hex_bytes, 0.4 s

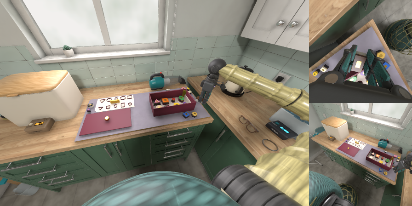R 340 469 554, 0 100 0, -64 0 -77, 30. Base. Head -20 42. Camera 582, 0 67 74, 100 0 0

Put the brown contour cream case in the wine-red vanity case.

65F9966548128009C2CEB800800800800800
